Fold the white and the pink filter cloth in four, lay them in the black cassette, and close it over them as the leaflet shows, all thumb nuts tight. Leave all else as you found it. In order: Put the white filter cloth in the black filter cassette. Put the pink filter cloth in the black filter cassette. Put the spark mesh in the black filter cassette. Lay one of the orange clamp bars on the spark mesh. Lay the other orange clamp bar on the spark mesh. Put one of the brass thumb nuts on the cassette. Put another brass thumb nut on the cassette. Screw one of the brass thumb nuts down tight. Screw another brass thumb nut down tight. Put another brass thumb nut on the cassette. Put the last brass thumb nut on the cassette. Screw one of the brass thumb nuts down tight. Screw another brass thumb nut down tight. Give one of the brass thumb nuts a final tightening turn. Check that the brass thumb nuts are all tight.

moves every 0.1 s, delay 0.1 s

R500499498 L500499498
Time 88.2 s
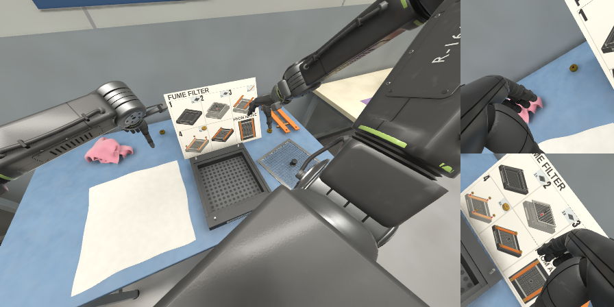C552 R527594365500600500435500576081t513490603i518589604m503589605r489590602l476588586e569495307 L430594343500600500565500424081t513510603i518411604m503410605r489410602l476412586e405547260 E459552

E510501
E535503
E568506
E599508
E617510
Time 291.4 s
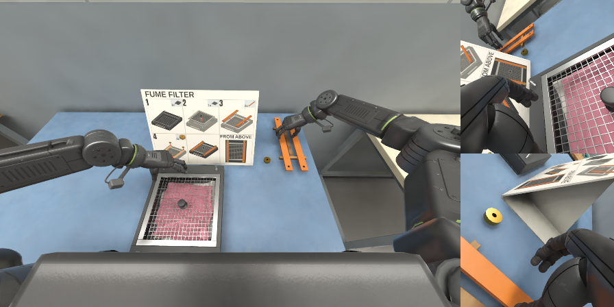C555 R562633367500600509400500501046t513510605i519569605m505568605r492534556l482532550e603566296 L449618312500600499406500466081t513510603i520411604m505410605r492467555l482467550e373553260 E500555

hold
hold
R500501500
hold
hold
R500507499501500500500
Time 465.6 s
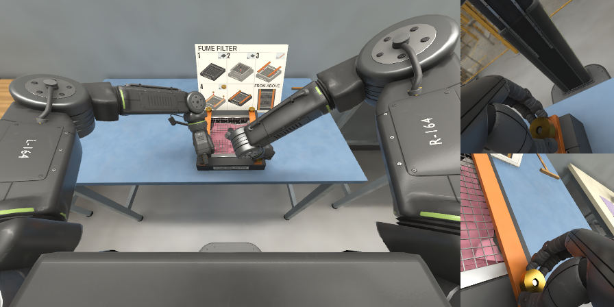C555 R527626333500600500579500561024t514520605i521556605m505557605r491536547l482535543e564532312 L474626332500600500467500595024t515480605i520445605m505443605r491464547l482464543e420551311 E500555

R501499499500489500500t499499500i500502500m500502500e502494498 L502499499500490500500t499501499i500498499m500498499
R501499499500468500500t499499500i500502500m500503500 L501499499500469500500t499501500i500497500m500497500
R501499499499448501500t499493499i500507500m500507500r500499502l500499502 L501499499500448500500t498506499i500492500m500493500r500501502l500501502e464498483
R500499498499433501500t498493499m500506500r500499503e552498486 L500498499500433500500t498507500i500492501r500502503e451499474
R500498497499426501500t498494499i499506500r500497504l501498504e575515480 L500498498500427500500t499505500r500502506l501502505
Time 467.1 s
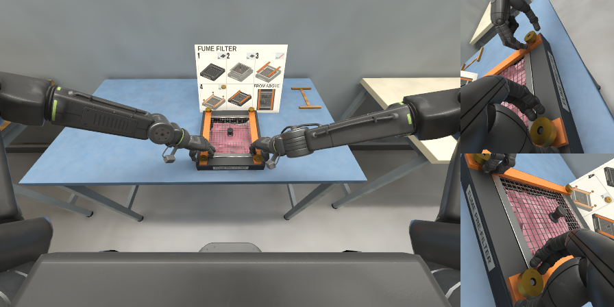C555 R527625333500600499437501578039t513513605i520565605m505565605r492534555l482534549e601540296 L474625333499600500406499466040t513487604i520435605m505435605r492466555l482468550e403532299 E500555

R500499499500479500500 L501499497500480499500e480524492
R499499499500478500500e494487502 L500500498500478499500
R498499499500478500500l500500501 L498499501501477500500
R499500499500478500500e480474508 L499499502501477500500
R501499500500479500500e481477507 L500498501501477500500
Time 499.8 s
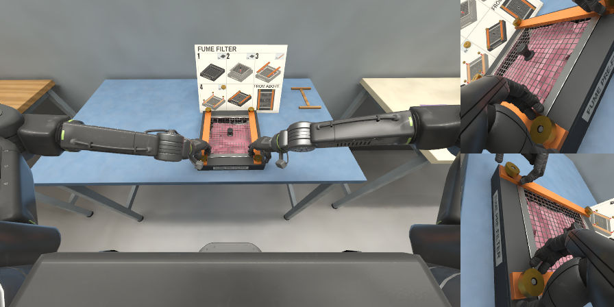C555 R527626334500600500421500562038t512514604i520564605m505565605r492534555l482533550e606547294 L474626333500600499456499410041t513488604i520434605m505434605r492466556l482467551e395553297 E500555

Rt501510498i499496499m500496499 L500500499500502500500t500494500i500506500m500505500
R500499498500502500500t500498500i500499500m500499500 L500500499500502500500t501490498i500505499m500505498r500500499l500500499
R500499498500503500500t501509498i499494499m500495499 L500500499500503500500t502477492i499510497m500510495r500500497l501500498
R500499499500508500500t503525492i499485496m499487496r500500498l500500498 L500499499500508500500t502475491i499511496m500511495
R500500499500515500500t505538482i497479492m499481491 L500499499501515500500t503475491i499511497m500511496l501500498
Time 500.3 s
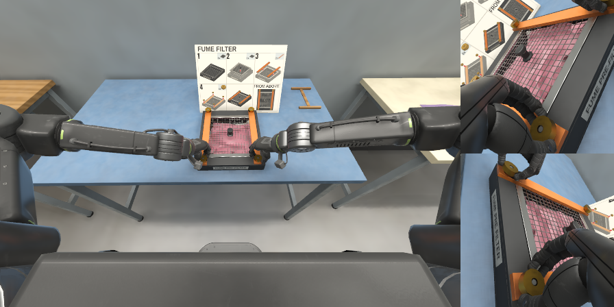C555 R527626333500600500423500564025t512520604i520558605m505558605r492534555l482533550e606548293 L474626333500600499454499411023t513478604i520443605m505443604r492466555l482467550e395553296 E500555

R500500499500520500500t506538481i497480492m499482491r500500497l501500498 L500499499501520500500t503473489i498513496m499512495r500500498l500500498
R500499499501523500500t507538480i497479492m500482491l501501498 L501499499500523500500t503469486i498516495m499514494r500500498
R500499499501524500500r500500498 L501499498500524500500t502466483i498518493m500515493r500500498l500500498
R500499500501523500500t510537481m500482492r500500498l500500498 L501499499500523500500t501465482i498520492m501515493r500500498
R500499499501517501500t511533485i497483494m498483493r500500498l500500498 L501499499500517499500r500500498l501499498
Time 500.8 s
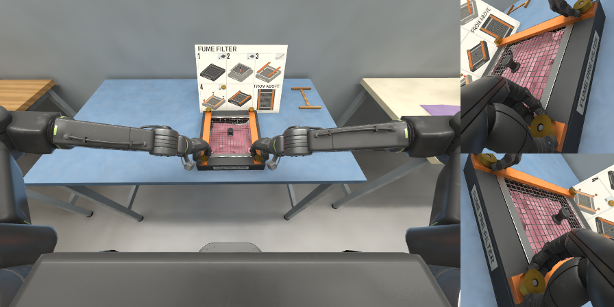C555 R527626333500600500443500583019t507523603i521554605m507556604r492534552l483534546e607554293 L474626333499600499431499427020t517476603i520443605m504445604r492466551l482467546e394549295 E500555

Rt512528488i497487495m497486494r500500498 Lt498466483i497519493r500500498
R501499499t514523492i498490497m497488496r500500498l500500498
Rt515518495i498493498m497491497r500500498 Lt497466483r499499498l500500498
Rt515515496i498494498m498492497r500501498l500501499 Lt496467483i499517494
Rt513512498i498495499m499493498l500501499 Lt495468484m499514494
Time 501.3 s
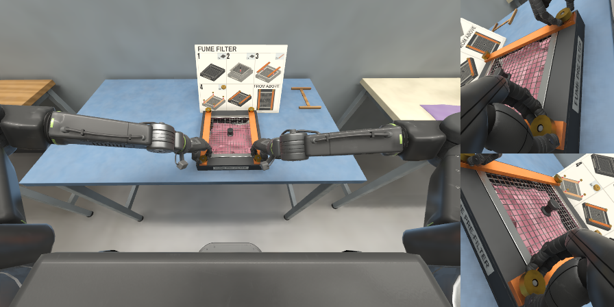C555 R526626333500600501453499588020t507523604i521555605m505557605r492534549l482533544e606556294 L474626333500600499423499436020t518476604i519444604m505445604r492466548l483466544e394547295 E500555

Rt509509499i498496499m500496499 Lt496475490i499512496m499511496l500499500
Rt502503500i500498500m500499500r500499500l500499500 Lt498491498i498503499m500504499l500500501
Rt499500500i500499500m500501500r500499501 Lt501500500i499499500m501500500r500500501
Rt499499500i501500500m500501500 Lt501501500i499498500m501499500
Rt500498500i500501500m500502500 Lt500501499i500498500m501498499
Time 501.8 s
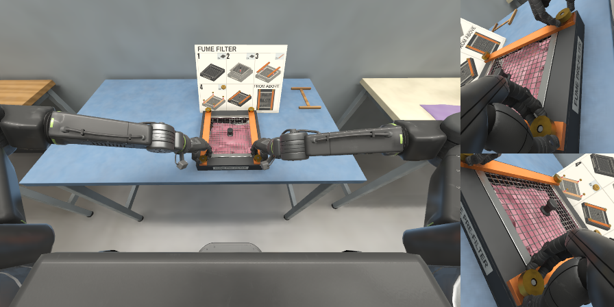C555 R526626334500600501453499588023t506521604i521556606m505558605r492534548l482533543e606556294 L474626333500600499423499436023t518478604i519443604m505444605r491466548l482466544e394547295 E500555

Ri500502500m500502500 Lt500501499i499497500m500498499
R500500499t502494499i499506499m500505499r500500501l500500501 Lt499506500i500494500m500494500r500500501
Rt504490500i499511500m500511500r500500503l500500503 Lt496514501i500488501m500488501r500500502l500500501
Rt505492500i499509500m500508500 Lt496517501i501483501m500484501
Rm500504500r500499503l501500504 Lt496518501i501482501m500482501r500499504l500501504
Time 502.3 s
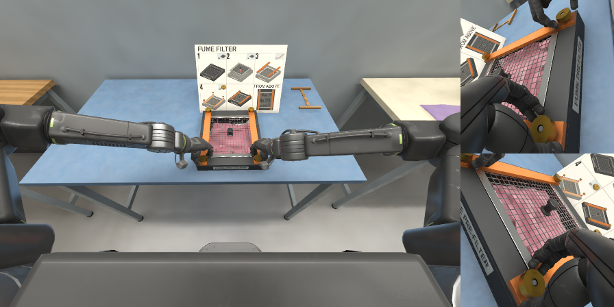C555 R526626333500600501453499588039t509513604i521565606m505566605r492534550l482533545e606556294 L474626333500600499423499436042t516488604i519433605m505434605r492466550l482466545e394547295 E500555

Rt503499500r500500502 Lm500488500r500500503
Rl500500503 Lt498506500i500496500m500494500r500500503
R500499499r500500502
R500497499 L500498499r500500502l501500501
R500494499 L500494499l501500501
R500486500r499501501 L500486498l500500501e496495496
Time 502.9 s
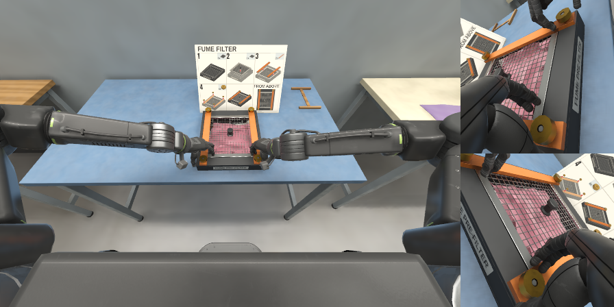C555 R526626333500600501453499588044t512511604i520567606m505568605r492533554l482533549e606556294 L474626333500600499423499436070t513502605i520419606m506420605r492466554l482467549e394547295 E500555

R500478503 L498477497l500500501e493495492
R501472513 L491471495e487491485
R501471527500501499500r500500501 L483468492e482489478
R502476545500502499500 L471472488e472495466
R503481559500503500500 L462476485e469501458
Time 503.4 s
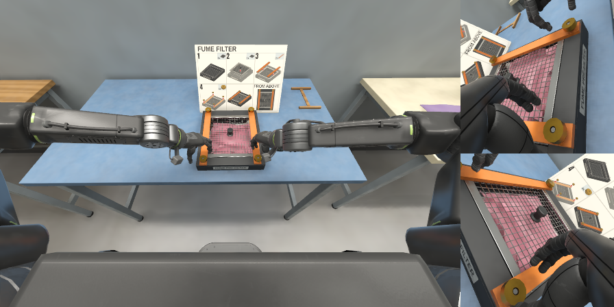C555 R527618337500600501454499589044t512511604i520567606m505568605r491534555l482533550e606551294 L472618332500600499423499436070t513502605i520419606m506419605r492466555l482467550e390544291 E500555

R504485569500503500500 L456480483
R505487574501504500500e473491521 L453482482
R505490575501504500500e467494524 L450483480
R505494576 L447484478500502500500
R505499576 L442486476500504500500
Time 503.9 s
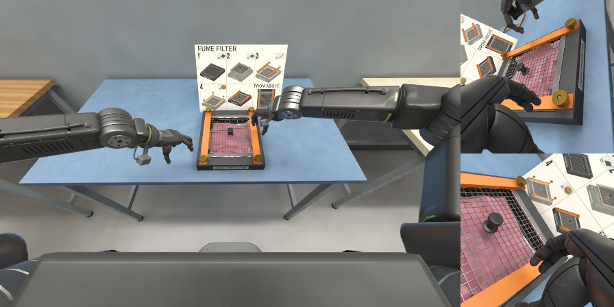C555 R528613363500600499457501590044t512511604i520567606m505568605r492534556l482533550e598546301 L455609326500600500424500436071t513502605i520419606m505419605r492466555l482467550e377545271 E500555

R505503576 L439487475500506500500
R505508574 L440489476500507500500
R505512569 L445491477500507500500
R504518559 L458493482
R503522547 L472495487
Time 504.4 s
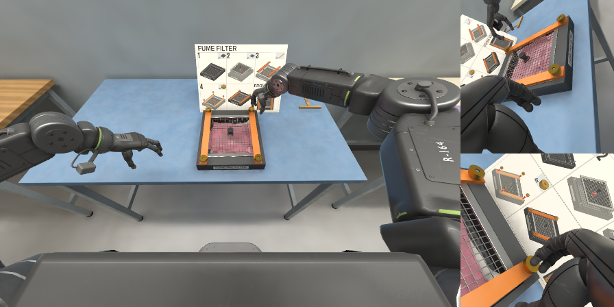C555 R530614395500600499458501591044t512511604i520568606m505568605r492534556l482533550e576555313 L431604317501600501419501441071t513502605i520419606m505419605r492466555l482467550e370557241 E500555

R503519529 L484497493
R502513514 L493498496499501501500
hold
hold
hold
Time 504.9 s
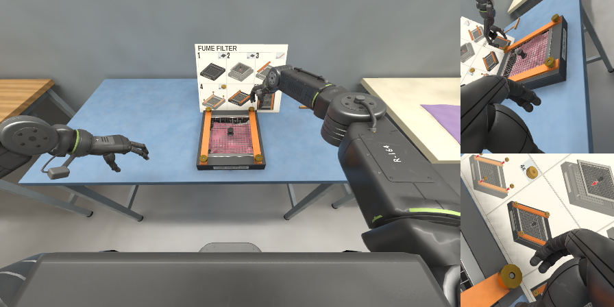C555 R531619405500600500459500591044t512511604i520568606m505568605r492534556l482533550e564562315 L425603315500600500418500443071t513502605i520419606m505419605r492466555l482467550e370559237 E500555

hold
R494503497
R488506496500499500500
R486510495
R489512496
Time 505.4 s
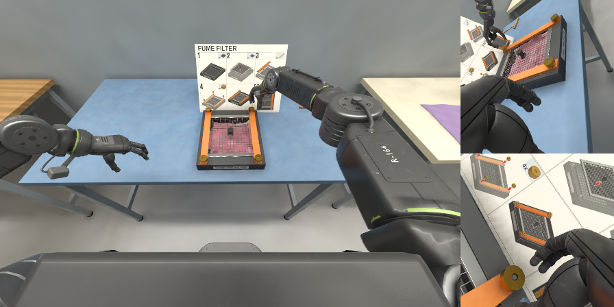C555 R529620405500600500458500591044t512511604i520568606m505568605r492534556l482533550e563562315 L425603315500600500418500443071t513502605i520419606m505419605r492466555l482467550e370559237 E500555

R493513496
R497513497
R500510497
hold
hold
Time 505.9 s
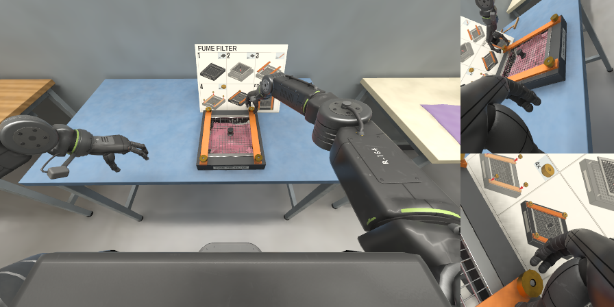C555 R526625404500600500458500591044t512511604i520568606m505568605r492534556l482533550e561565315 L425603315500600500418500443071t513502605i520419606m505419605r492466555l482467550e370559237 E500555

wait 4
R502499498
hold
hold
hold
Rt500503500i500497499m500498500
Rt500508500i500491499m500492500
R501499499500501500500t500512500i500488500m500488500
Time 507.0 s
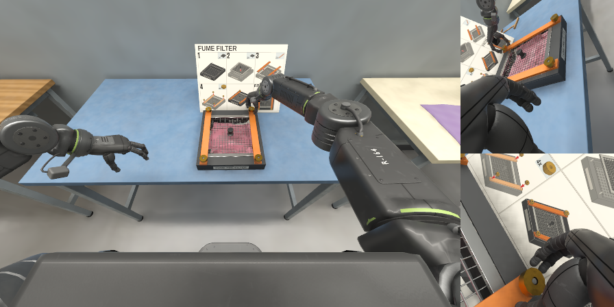C555 R527626404500600500458500591038t513514604i520564605m505565605r492534556l482533550e561566315 L425603315500600500418500443071t513502605i520419606m505419605r492466555l482467550e370559237 E500555

R501499499500502500500t500508500i500492500m500491500
Rt501510499i499497500m500496499r500500499
R501499498501503500500t502523492i498490497m500492496r500500498l501500498
R501499498501509500500t505536483i498483494m499485493r500500497e501494502
R501499498501515500500t505537481i498481493m499484492
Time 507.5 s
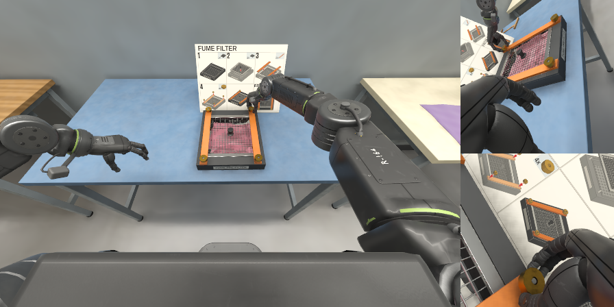C555 R527626405501600500460500592022t512522604i520557605m505557604r492534554l482533549e561566315 L425603315500600500418500443071t513502605i520419606m505419605r492466555l482467550e370559238 E500555

R501499499500520500500t507537481i497479492m499482492r500500498l500500498
R501498499500523501500m500481492r500500498
R501498499500524500500t511536481r500500498l500500498
R502499499500523500500t512535483i497482493m500482492r500500498l500501498
R502498499501517500500t514531486i497484495m498484493r500500498
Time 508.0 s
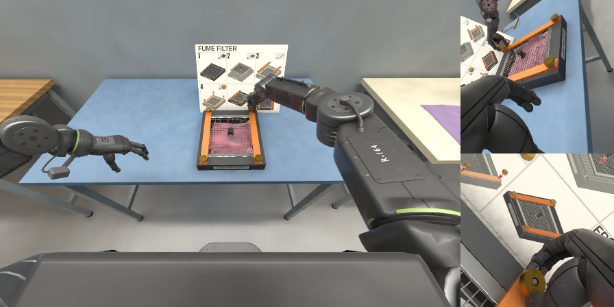C555 R527626404500600500489500599019t505524603i521555605m507556604r492533551l482534546e560561315 L425603315500600500418500443071t513502605i520419606m505419605r492466555l482467550e371559237 E500555

Rt515528489i497487496m497486495r500500498l500501498
Rt516524491i497489497m497488496r500501498
Rt517521493i497491497m498490496l500501498
Rt517518494i497492497m499492497r500501499
R501499499t514516496i497492498r500501499
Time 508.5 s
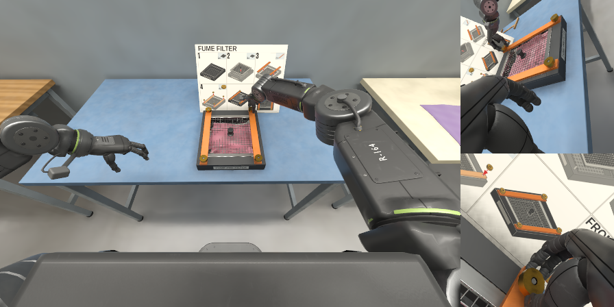C555 R527626405500600501497499600020t508523604i522556605m504555604r492534548l482535543e559561316 L425603315500600500418500443071t513502605i520419606m505419605r492466555l482467550e370559238 E500555

R500499499500502500500t513516495m500495498
R501499499500509500500t507522492i497488496m501492497r500501499e490496501
R501499498500516500500t506528488i496485494m501489495
R501499499500522500500t506530487i496484494m500488495
R501499499500523500500t507531486i496483494m500486494
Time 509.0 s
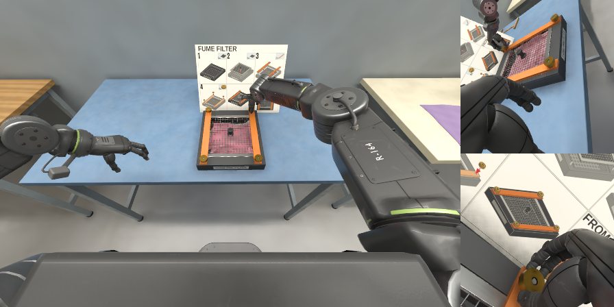C555 R527626404500600501507499600021t514523604i521557605m505556604r492535547l482535543e558560316 L425603315500600500418500443071t513502605i520419606m505419605r492466555l482467550e370559238 E500555

R500499498500518500500t507534483i498481493r499501500
Rt508535483i498481493
Rt508534484
R500499499t509532486i497483494m499488495
Rt509529488i498484495m499490496
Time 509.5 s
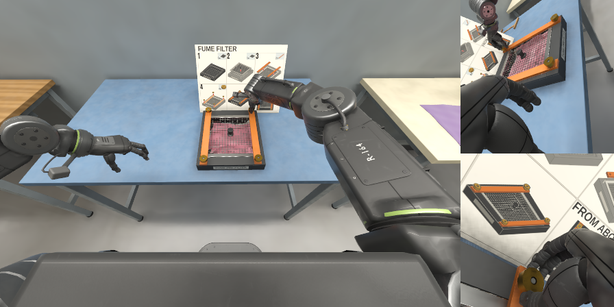C555 R527626404501600501525499597020t512523604i520556605m505554604r491536547l482535543e553560316 L425603315500600500418500443071t513502605i520419606m505419605r492466555l482467550e370559238 E500555

Rt509526490i498486496m500491497
Rt507519494i498490497m501494498
Rt502507498i499496499m500498499
Rt499500500i499500500m499500500
Rt500499500i500501500m499501500
Rt501499500i500502500m500502500
Rt501499500i500503500m500503500
Rt501494500i500506500m500506500r500499501l500499501
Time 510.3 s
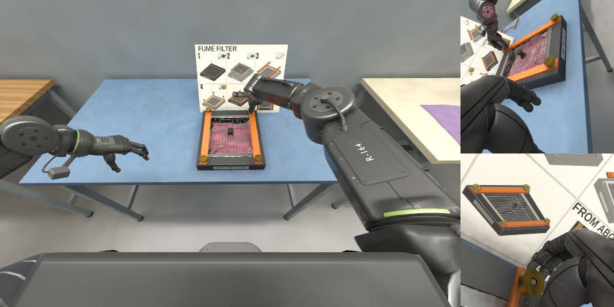C555 R527626405501600500525499597025t511520604i521558605m504556604r491536547l482535543e552560316 L425603315500600500418500443071t513502605i520419606m505419605r492466555l482467550e370559238 E500555

Rt501488500i500511500m501512501r500500503
Rt501485500i500515500m501516501r500499504l501498504
Rt501484500i499517500m501518500
Rt500488500i499513500m501513500r501498504l501499505
Rt500493500i500506500r500499504
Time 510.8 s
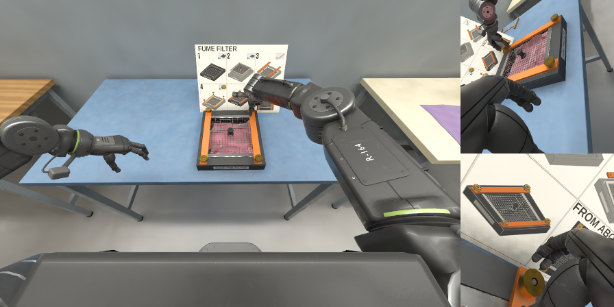C555 R527626405501600500525499597062t512502605i520577606m505576605r491535551l482533546e552560316 L425603315500600500418500443071t513502605i520419606m505419605r492466555l482467550e370559237 E500555

Rm500503500r500499503l500500503
hold
Rr500500501
R501497498
R501492498
R502482497
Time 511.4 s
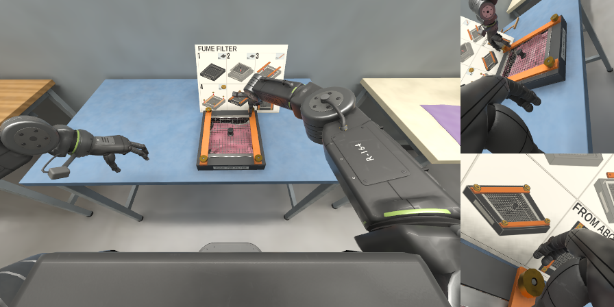C555 R526626404501600500525499597070t512498605i520581606m505581605r491534555l482533550e553560316 L425603315500600500418500443071t513502605i520419606m505419605r492466555l482467550e370559237 E500555

R504472494
R511466484500495500500
R520465472500489500500e558466493
R532469457499482500500
R540473444499478501500
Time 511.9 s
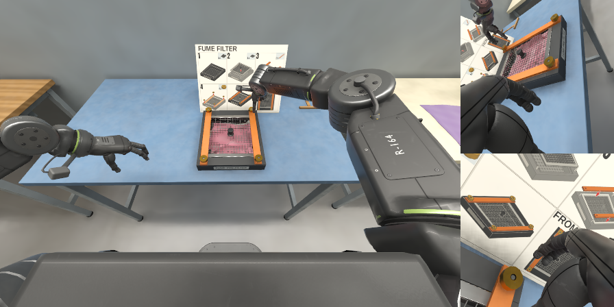C555 R530616400501600501519499598070t512498605i520581606m505581605r491534555l482533550e562551315 L425604315500600500418500443071t513502605i520419606m505419605r492466555l482467550e371559237 E500555

R545477436499475501500
R545480431499474501500e585479454
R544483429499473501500e578485448
R543487427499474501500e571492443
R541491425498475500500e565498438
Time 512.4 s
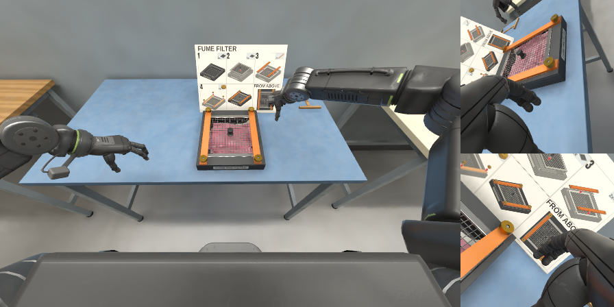C555 R548607373501600502483498598070t512498605i520581606m505581605r491534555l482533550e602540297 L425603315500600500418500443071t513502605i520419606m505419605r492466555l482467550e370559238 E500555

R539494424498475500500e559506434
R537496424498475500500e553515430
R537496424499476501500e548522423
R537496424499476501500e540528420
R537497423499476500500
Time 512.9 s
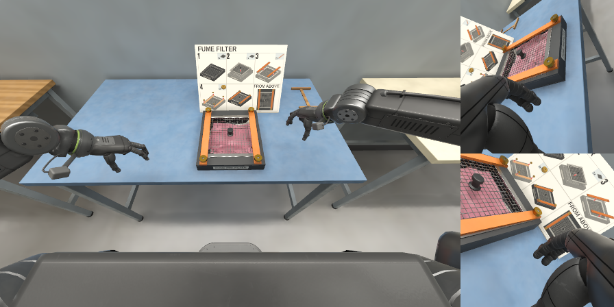C555 R562605347500600501455499589070t512498605i520581606m505581605r491534555l482533550e620543275 L425604315500600500418500443071t513502605i520419606m505419605r492466555l482467550e370559238 E500555

R536497423499476500500
R534497427499477500500
R524497446499483500500
R514498469499489500500
hold
